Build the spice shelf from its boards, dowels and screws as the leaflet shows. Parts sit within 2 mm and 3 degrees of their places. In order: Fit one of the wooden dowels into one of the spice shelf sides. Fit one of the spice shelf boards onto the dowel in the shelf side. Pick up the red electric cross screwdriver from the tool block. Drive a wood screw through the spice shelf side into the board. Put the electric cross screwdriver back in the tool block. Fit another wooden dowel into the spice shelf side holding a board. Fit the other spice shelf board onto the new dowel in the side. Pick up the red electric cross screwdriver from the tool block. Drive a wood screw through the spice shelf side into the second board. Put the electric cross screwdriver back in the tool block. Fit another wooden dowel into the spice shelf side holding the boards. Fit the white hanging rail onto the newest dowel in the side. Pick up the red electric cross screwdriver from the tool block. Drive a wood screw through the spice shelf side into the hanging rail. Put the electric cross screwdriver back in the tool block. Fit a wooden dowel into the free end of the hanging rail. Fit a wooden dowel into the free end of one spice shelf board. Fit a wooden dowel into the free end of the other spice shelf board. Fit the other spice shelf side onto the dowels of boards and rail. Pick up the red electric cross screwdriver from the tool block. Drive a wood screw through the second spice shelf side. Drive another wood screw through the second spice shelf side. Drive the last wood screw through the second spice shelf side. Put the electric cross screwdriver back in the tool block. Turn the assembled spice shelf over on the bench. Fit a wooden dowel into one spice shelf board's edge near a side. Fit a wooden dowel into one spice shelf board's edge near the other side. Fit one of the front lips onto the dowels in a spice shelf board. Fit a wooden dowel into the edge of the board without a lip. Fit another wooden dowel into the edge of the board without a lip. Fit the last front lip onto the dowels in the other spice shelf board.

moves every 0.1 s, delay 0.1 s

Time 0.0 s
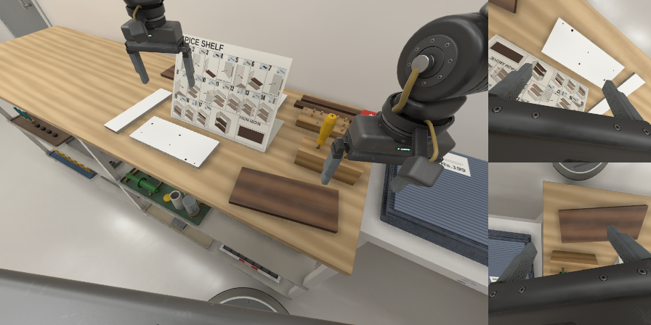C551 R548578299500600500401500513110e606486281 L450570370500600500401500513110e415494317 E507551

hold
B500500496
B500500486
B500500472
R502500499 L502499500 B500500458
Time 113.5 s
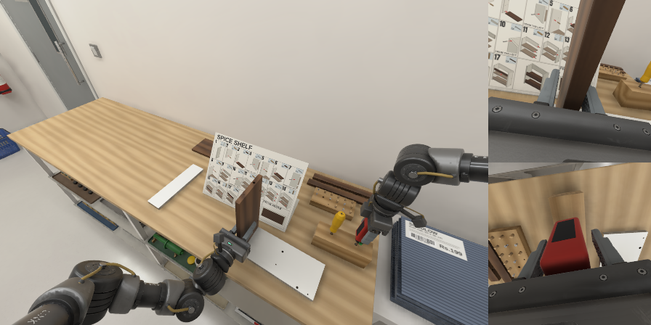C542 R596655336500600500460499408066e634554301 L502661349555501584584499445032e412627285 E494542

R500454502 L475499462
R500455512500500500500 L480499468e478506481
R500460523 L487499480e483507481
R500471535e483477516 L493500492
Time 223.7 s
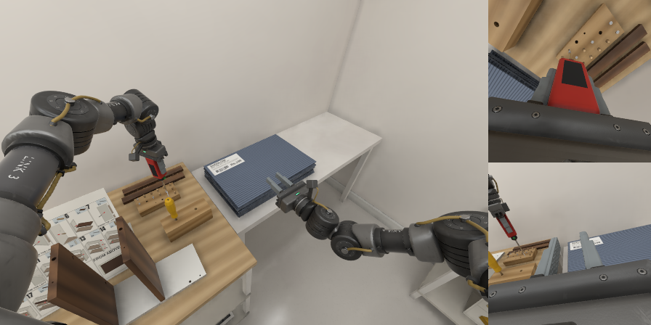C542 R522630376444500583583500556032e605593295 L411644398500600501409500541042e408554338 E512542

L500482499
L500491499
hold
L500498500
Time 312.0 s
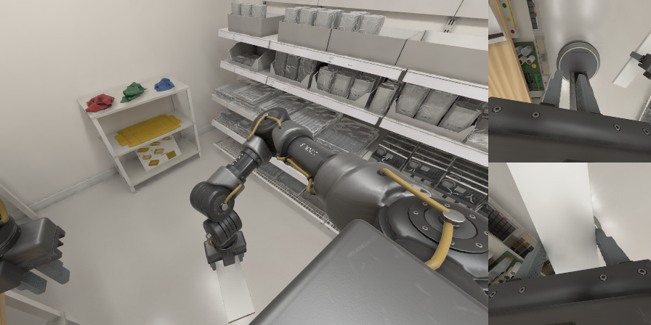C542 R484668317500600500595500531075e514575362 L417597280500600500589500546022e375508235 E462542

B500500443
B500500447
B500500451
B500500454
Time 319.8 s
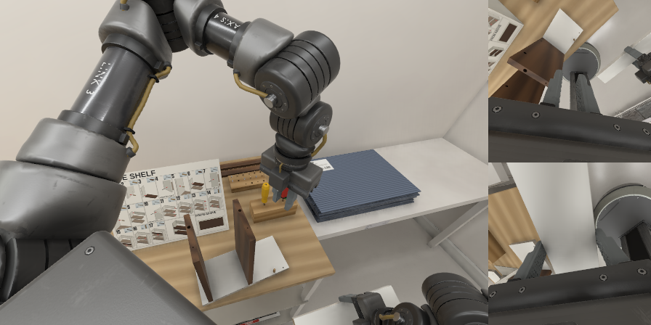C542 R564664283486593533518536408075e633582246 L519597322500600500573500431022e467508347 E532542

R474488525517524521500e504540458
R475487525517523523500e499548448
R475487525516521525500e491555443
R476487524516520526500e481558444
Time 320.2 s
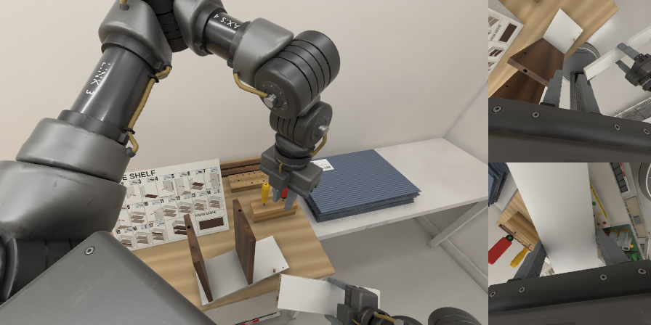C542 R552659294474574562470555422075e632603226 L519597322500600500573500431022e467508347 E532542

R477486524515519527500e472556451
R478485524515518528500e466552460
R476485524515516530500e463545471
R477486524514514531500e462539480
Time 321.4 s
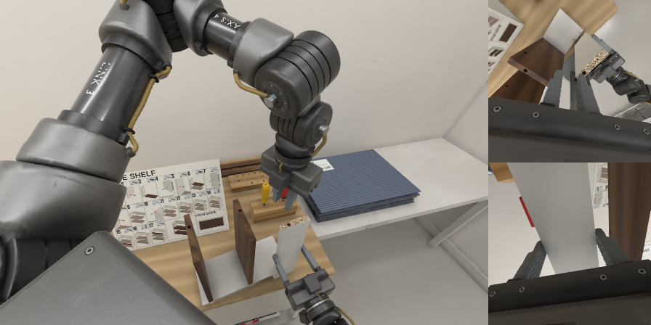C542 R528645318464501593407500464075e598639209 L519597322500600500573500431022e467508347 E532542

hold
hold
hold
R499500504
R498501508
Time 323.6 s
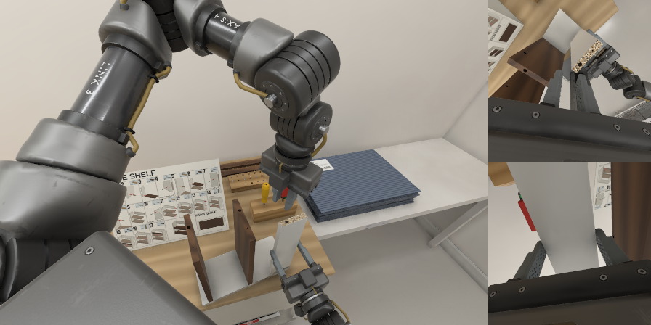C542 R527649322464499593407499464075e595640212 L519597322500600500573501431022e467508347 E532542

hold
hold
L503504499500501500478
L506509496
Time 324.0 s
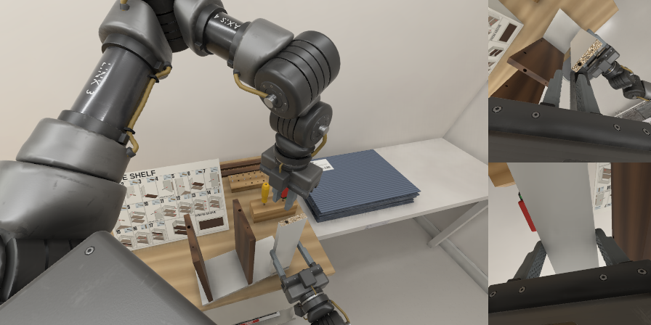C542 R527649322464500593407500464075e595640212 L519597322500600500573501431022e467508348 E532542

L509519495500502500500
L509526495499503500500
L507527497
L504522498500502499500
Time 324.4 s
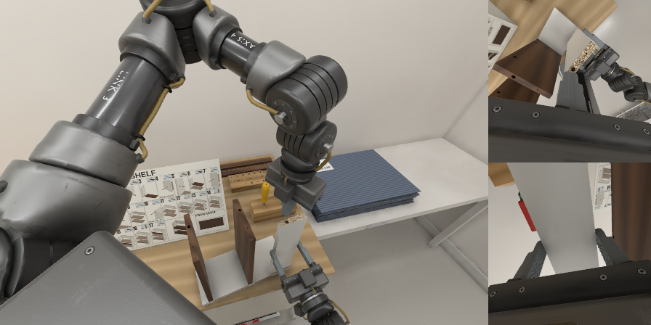C542 R527649322464499593407500464075e595640212 L523605320499600500570500429000e472512349 E532542

L501512499
hold
L499500500
hold
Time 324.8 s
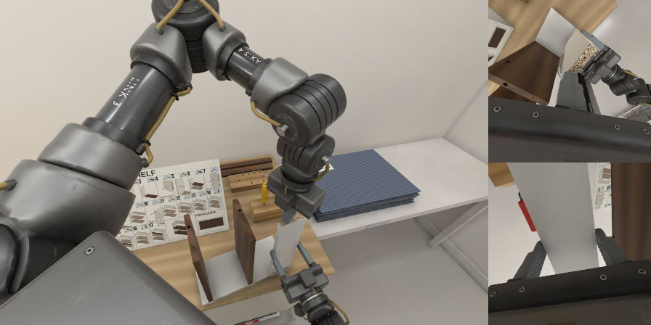C542 R527649322464499593407500464075e595640212 L523609319500600500569500428000e475517350 E532542

hold
hold
L500502500
R499503500 L500505500
R499505500 L500509500
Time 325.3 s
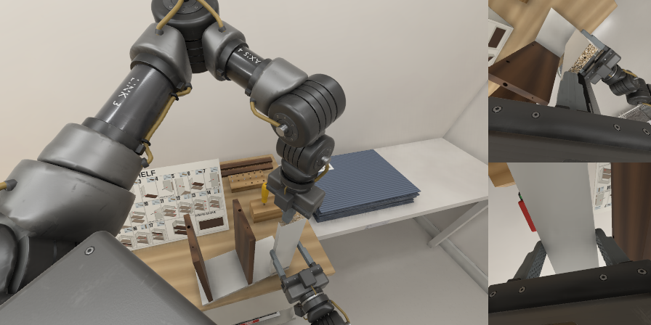C542 R527649322464500593407500464075e595640212 L523609319500600500569500428000e475517350 E532542

R499507500 L500511501
R499510500 L500512501
R499510500 L500513501
R499510500 L500516501
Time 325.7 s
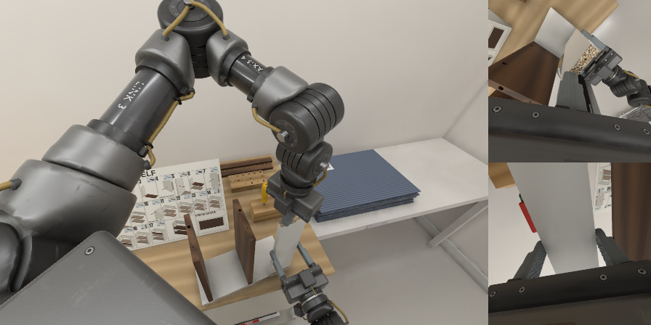C542 R528651322464499593407500464075e594640212 L523613319500600500569500428000e477520351 E532542

R499509500 L500518501
L500520502
L500521502
L500521502
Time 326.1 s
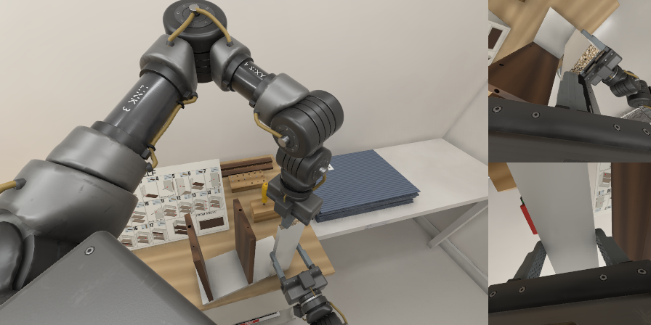C542 R528653323464499593407500464075e594641213 L524615320500600500569500428000e478522352 E532542

hold
hold
hold
R499502501
hold
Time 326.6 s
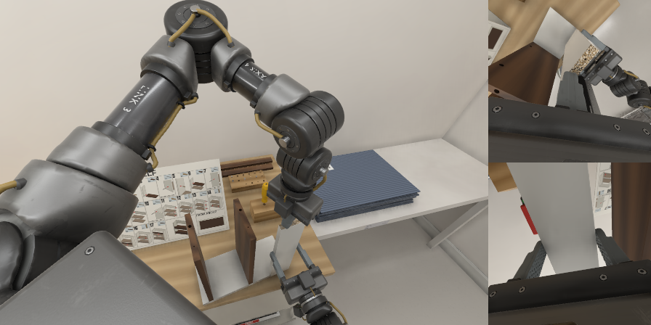C542 R528653323464499593407500464075e594641213 L524615320500600501569500428000e478522352 E532542

R500501500
R500501500498499500515
R500500500
L500522502
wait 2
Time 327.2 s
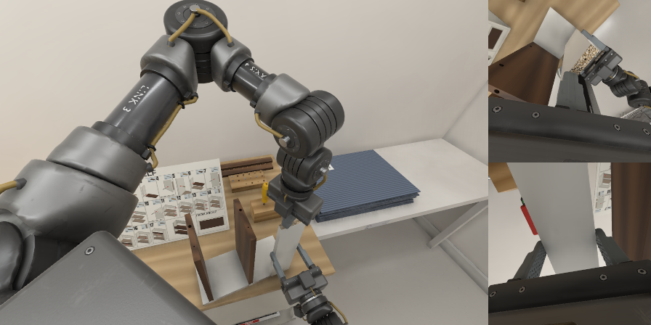C542 R528653322464499593407500464075e595641213 L524615320500600500569500428000e478522352 E532542

hold
R502502501499500500500
hold
L499521503
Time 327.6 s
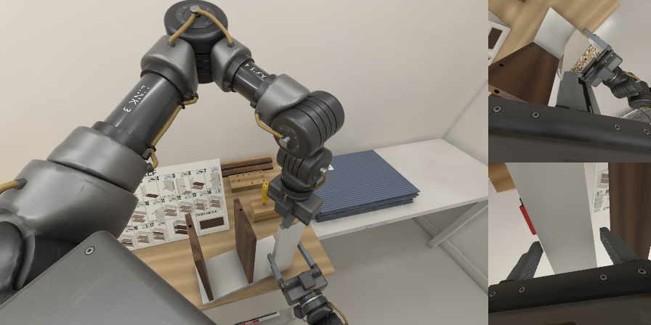C541 R528652322464500593407499464090e595640213 L524615320500600501569500428000e478522352 E532542

R502502501 L499519503e504510502
R503501498 L500516502
R505501491 L500510502
R507501487 L500503502
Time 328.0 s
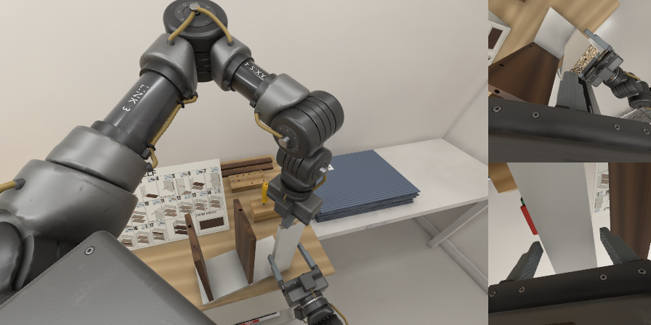C542 R528653320464500593407499464090e596640210 L524615320500600500569500428000e478521351 E532542

R507501487e509497490 L500494501
R505500490 L500486500
R502499494 L500483500500500500500
L499486499
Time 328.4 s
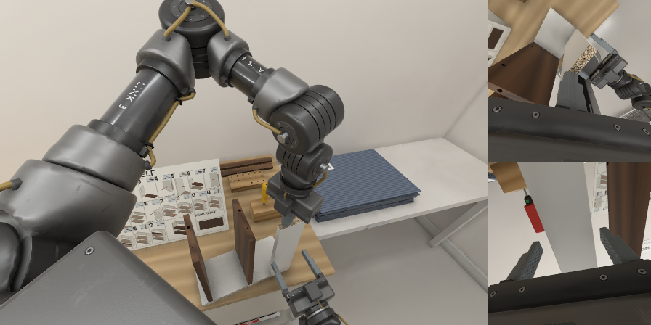C542 R530652315464500593407499464090e598639206 L523612319500600500569500428000e476519350 E532542

hold
hold
L500501501
hold
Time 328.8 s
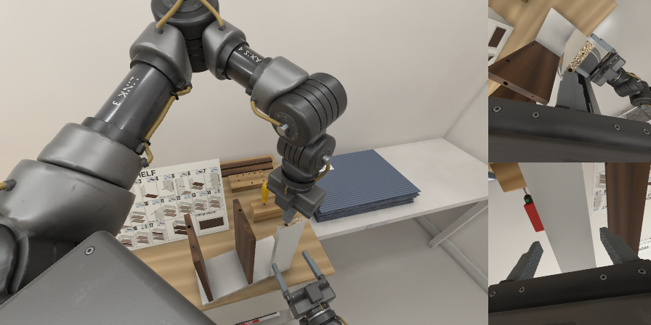C542 R530652315464500593407499464090e598639206 L523609319500600500569500428000e475516349 E532542

L500500500
B500500495
B500500481
R501501500 B500500464
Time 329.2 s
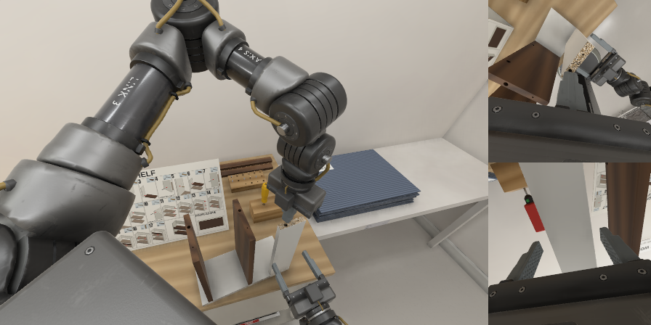C542 R530652315464500593407499464090e598639206 L523609319500600500569500428000e475516349 E532542

L503501499 B500500454
B501500457
B501500471
L498500500
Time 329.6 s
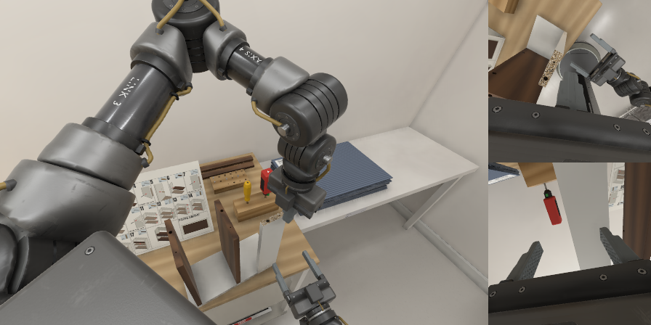C542 R530653315464500593407499464090e598639206 L524609319500600500569500428000e475516349 E532542

R496500501
hold
hold
hold
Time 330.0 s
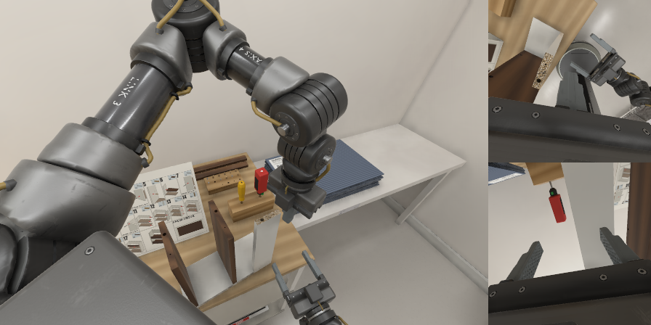C542 R530652314464500593407499464090e599639205 L524609319500600500569500428000e476516349 E533542

L502500499
hold
hold
hold
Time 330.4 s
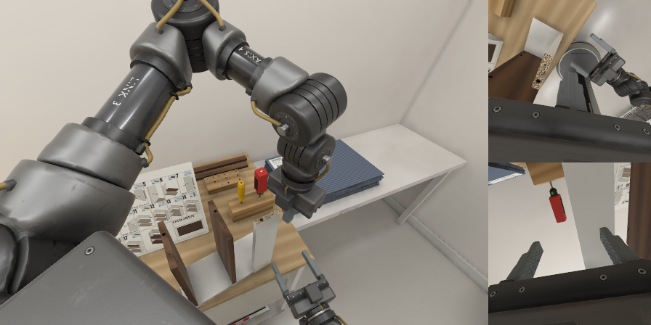C542 R530653315464500593407499464090e597639206 L523609319500600500569500428000e475516349 E532542

hold
hold
L500497508500501500500
L498495518500502500500
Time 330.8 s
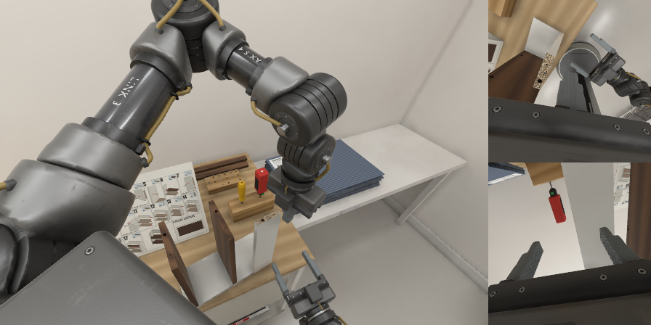C542 R530653314464500593407499464090e598639206 L523609319500600500569500428000e475516349 E532542

L495493535500504500500
L493493548500505500500
L493496557500506500500
L494501558500506500540
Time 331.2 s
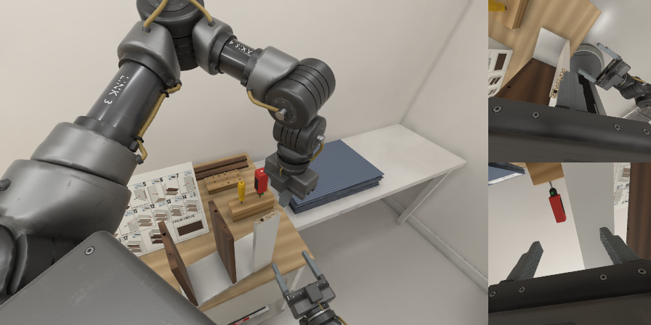C542 R530653315464500593407499464090e598639206 L522606335500600500565500424000e465517352 E532542

L494509558501506500540
L494515557501506500540e491510506
L494521555501506500540
L494526554501506500537
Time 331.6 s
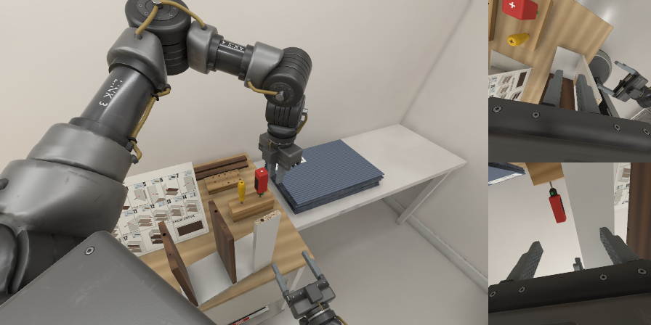C542 R530653315464500593407499464090e598639206 L519609355500600499559500419029e461520355 E532542

L494532551501506500500
L495535549501506499500
L496537546501506499500
L496537541501506500500e510533506
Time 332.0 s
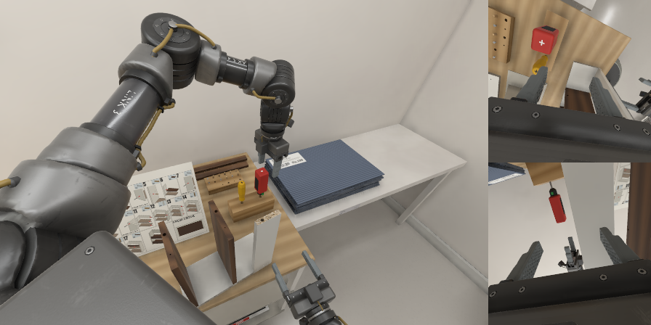C542 R530653314464500593407499464090e598639206 L517621376500600499552500415066e463528357 E532542

L497530530501505500500
L498521520
L500511510501502500500
hold
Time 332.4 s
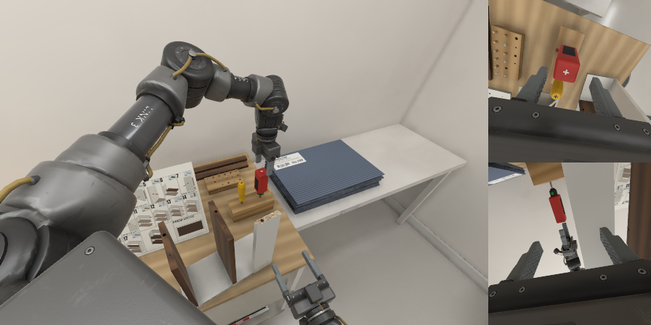C542 R530653314464500593407499464090e598639205 L515633389500600499546500411066e467539359 E532542

hold
hold
hold
L498503500500498499500
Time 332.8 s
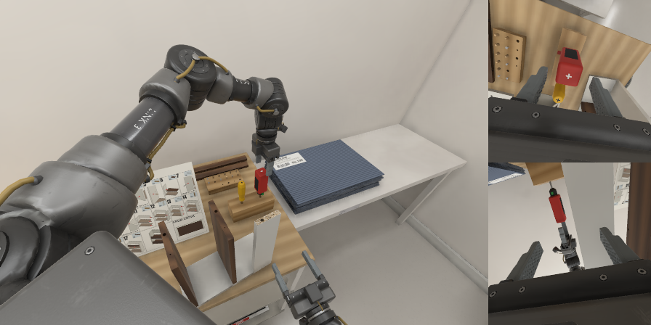C542 R530653315464500593407499464090e598639206 L515634390500600500545500411066e468540359 E532542

L497508499500497499500
L497518498501497499500
L498527499501498500500
L499536499
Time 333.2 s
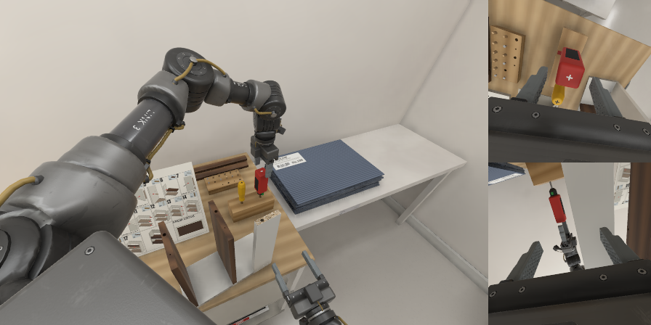C542 R530653315464500593407499464090e598639206 L515637390501600501548500412066e466542360 E532542

L500540500500499500500
L501537500
L500529501
L500519500
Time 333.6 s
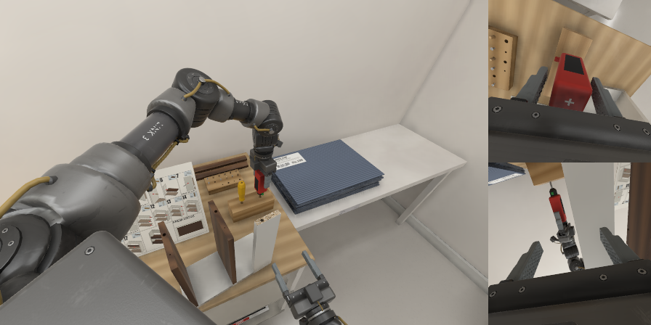C542 R530653314464500593407499464090e598639206 L514654390501600501549500413066e469554360 E532542

L500511499
hold
L500501500
hold
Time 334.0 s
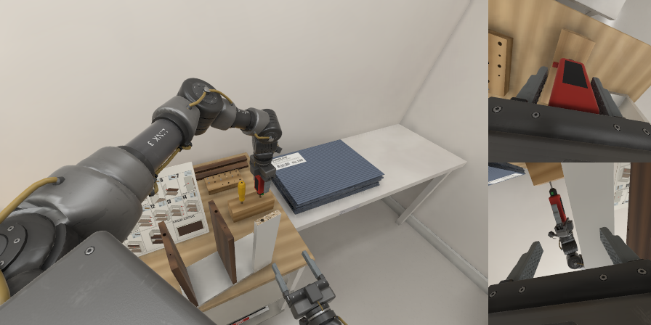C542 R530653315464500593407499464090e598639206 L514658390501600501549500413066e469556360 E532542

L500500500500500500460
L500500500500500500460
L500500500500500500460
L500500500500500500460
L500500500500500500460
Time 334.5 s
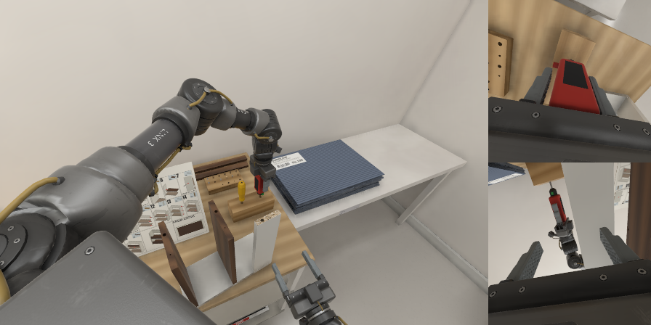C542 R530653315464500593407499464090e598639206 L514658390501600501549500413046e470556360 E532542

L500500500500500500490
L500500500500500500490
L500500500500500500490
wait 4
L500497500
L500492500
L500482500
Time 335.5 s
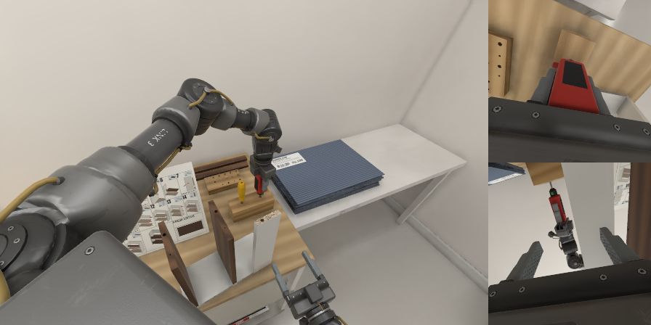C542 R530653314464500593407499464090e598639206 L514658390501600501549500413043e469556360 E532542

L499471499
L499461500
L496454501500499500500
L488454505500495500500
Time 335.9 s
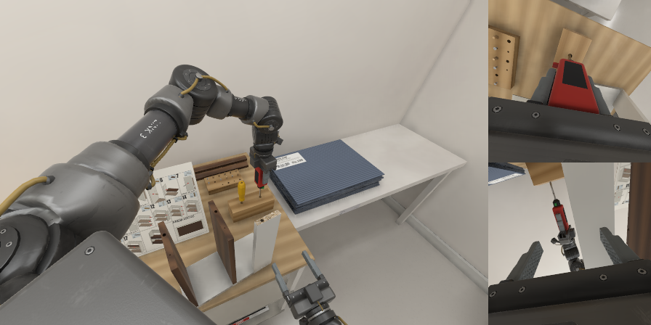C542 R530653314464500593407499464090e598639206 L514646390501600501549500413043e467549360 E532542

L476458511500490500500
L463468517500486500500
L453477522499484500500
L447488524499483501500
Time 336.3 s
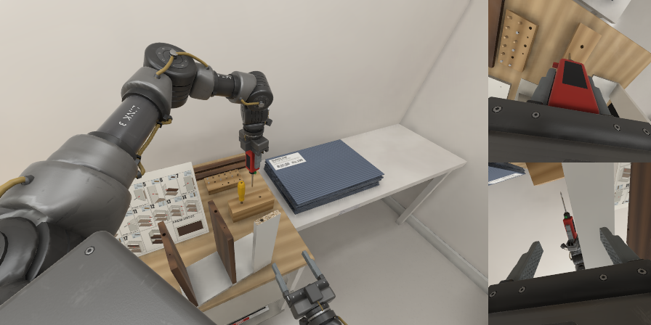C542 R530653315464500593407499464090e598639206 L503631395501600501562500421043e457539361 E532542

L445494526500483501500
L444501526500483500500e469502501
L445506525500483500500e472504500
L446512525500482500500
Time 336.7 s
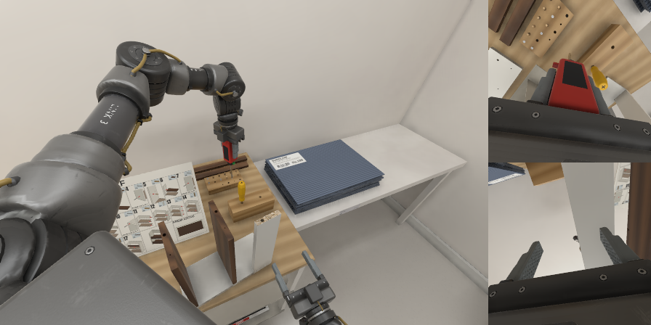C542 R530653314464500593407499464090e598639206 L481629405501600500579499438043e444539361 E532542

L448518525500482501500
L453525523500483501500e487528503
L461530519500485500500
L472528512500488500500
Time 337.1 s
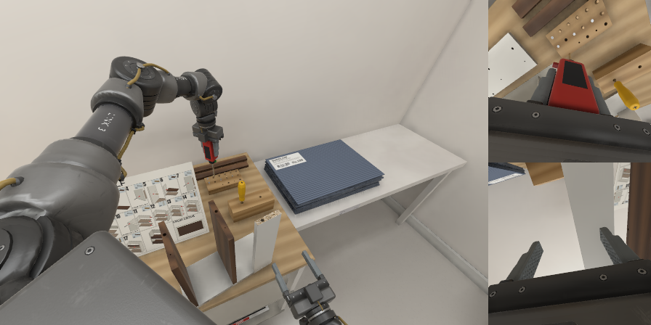C542 R530653314464500593407499464090e598639206 L461638415500600500591499459043e437546362 E532542

L484520507501491501500
L494509503
hold
L501498499500500500500
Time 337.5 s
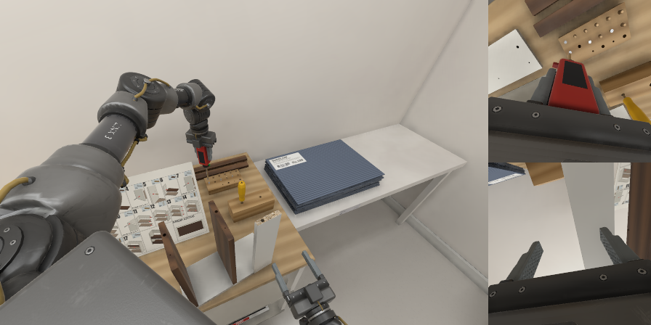C542 R530653314464500593407499464090e598639205 L454646418500600500595500469043e437554362 E532542

hold
hold
L500501499
L500502498
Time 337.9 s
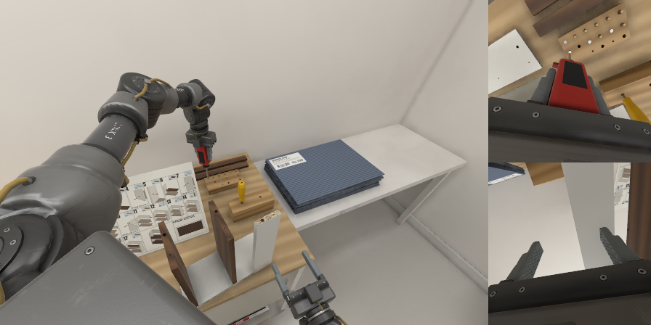C542 R530653314464500593407499464090e598639205 L454646418500600500595500469043e437554362 E532542

L501505498501500500500
L501507498
L501507498
L500506499
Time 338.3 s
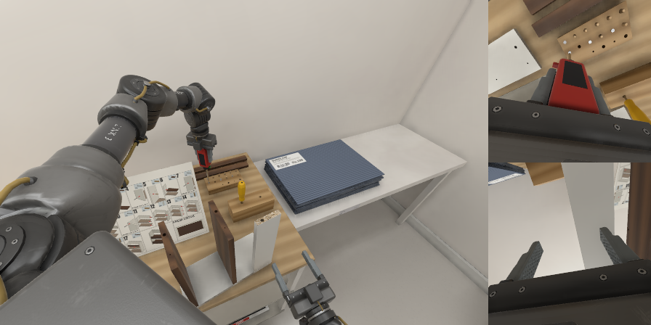C542 R530653314464500593407499464090e598639206 L455648417500600501595500469043e436555362 E532542

L500505499
L500505499
hold
hold
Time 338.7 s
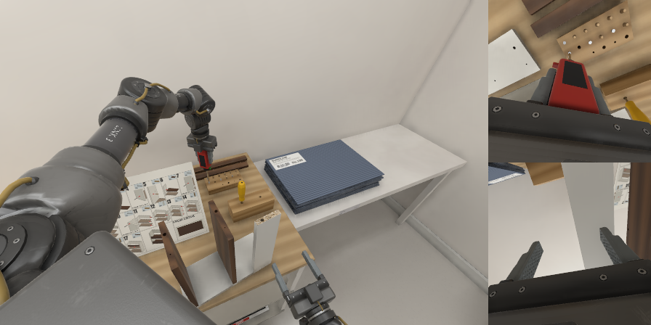C542 R530653315464500593407499464090e598639206 L455650418500600502595501469043e436557363 E532542

L500505500
hold
L500501499
L500499499
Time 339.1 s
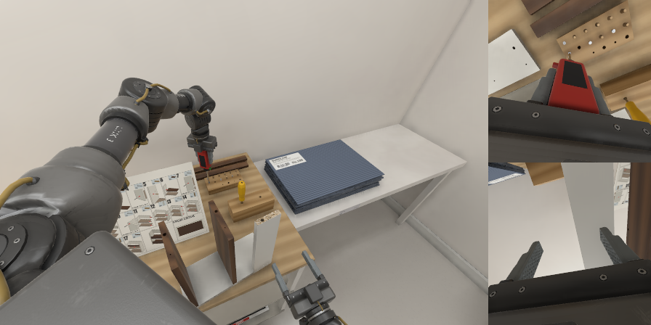C542 R530653315464500593407499464090e598639206 L455650418500600501595500469042e436557362 E532542

L499493500
L499485500
L500476499
L501471499
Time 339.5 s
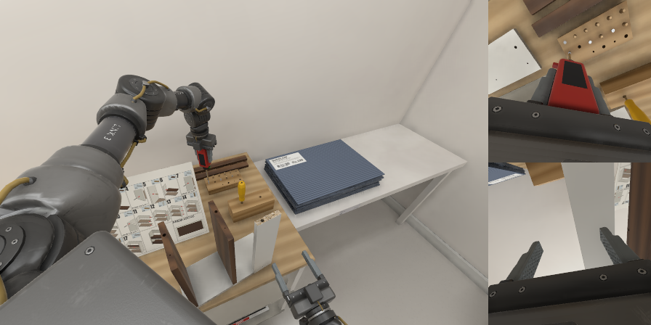C542 R530653314464500593407499464090e598639205 L455646417500600501595500469042e435553362 E532542

L501475499
L501482499
L500491500
hold
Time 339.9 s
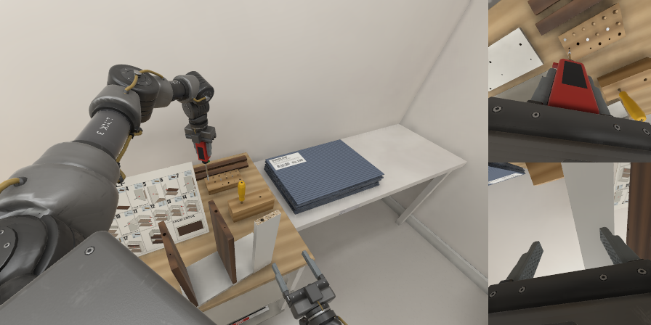C542 R530653315464500593407499464090e598639206 L455638417500600501595500469042e434550362 E532542

hold
L500498499
hold
L502496496
